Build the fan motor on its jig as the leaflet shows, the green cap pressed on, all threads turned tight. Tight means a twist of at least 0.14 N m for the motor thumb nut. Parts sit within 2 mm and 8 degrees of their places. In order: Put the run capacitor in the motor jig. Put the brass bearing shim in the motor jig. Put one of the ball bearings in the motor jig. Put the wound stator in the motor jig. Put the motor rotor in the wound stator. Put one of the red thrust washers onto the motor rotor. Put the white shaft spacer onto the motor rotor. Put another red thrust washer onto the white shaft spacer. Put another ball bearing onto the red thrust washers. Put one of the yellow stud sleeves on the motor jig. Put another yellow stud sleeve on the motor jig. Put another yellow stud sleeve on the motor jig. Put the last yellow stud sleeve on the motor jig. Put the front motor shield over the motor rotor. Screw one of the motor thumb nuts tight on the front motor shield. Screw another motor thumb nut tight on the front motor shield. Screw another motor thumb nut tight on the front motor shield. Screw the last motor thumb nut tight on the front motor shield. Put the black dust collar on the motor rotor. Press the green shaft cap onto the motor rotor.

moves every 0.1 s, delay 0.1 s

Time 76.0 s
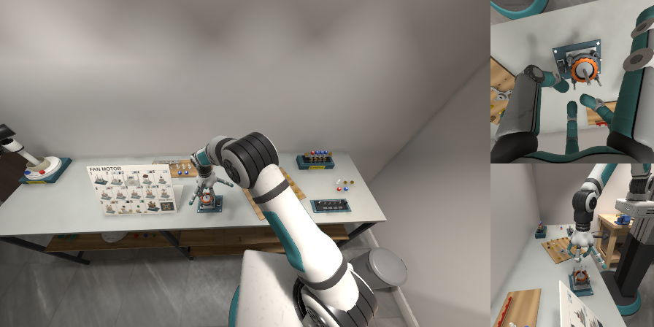C550 R456700373499600500453499588027t500478633i612463630m512517632r487518632l387463629e505571312

R553510499499509499500
R553510499500511500500
R554511498500512500500
R553510498500513500500
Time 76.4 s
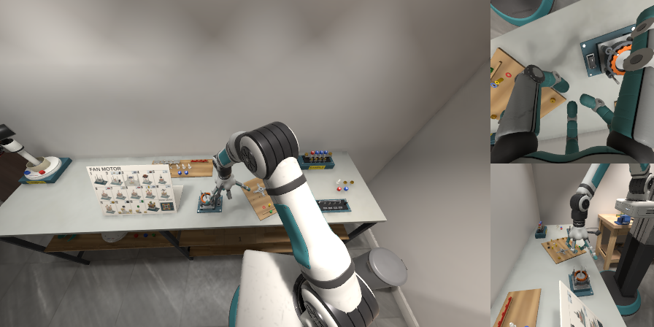C550 R479705372499600500467500594027t500478633i612463630m512517632r487518632l387463629e514566314

R553511498500514499500
R553511499500514499500
R553511499500514500500
R553510498500514500500
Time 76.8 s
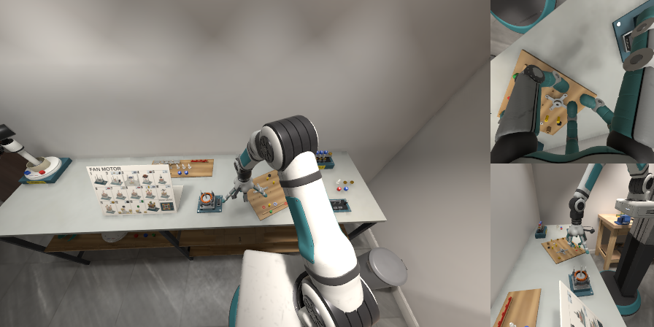C550 R502710372499600500487500599027t500478633i612463629m512517632r487518632l387463629e524564317

R553510498500514499500
R553511499500514499500
R553511499500514499500
R553510499501513500500
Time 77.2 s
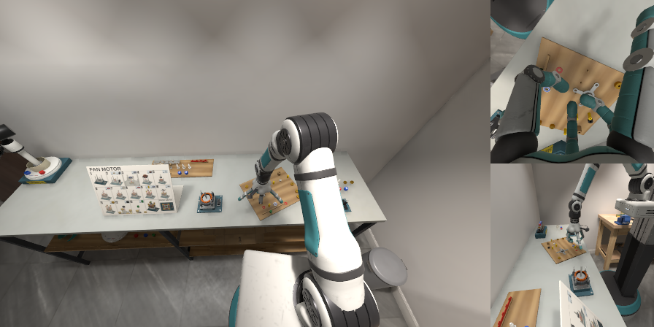C550 R525715372500600500509500600027t500478633i612463630m512517632r487518632l387463629e535564321

R553510498501512500500
R553511498500511499500
R553513498500510499500
R546518499500508500500
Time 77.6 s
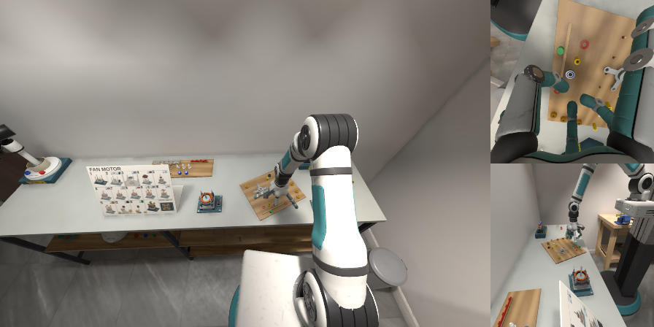C550 R548720372500600500526500596027t500478633i612463630m512517632r487518632l387463629e548566325

R536524499500506500500
R523525499500504499500
R510520499
R502512499
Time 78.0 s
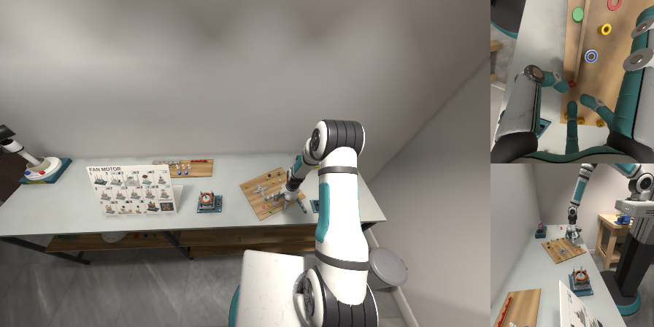C550 R561730372500600499534501594027t500478633i612463630m512517632r487518632l387463629e557574330

hold
hold
hold
hold
hold
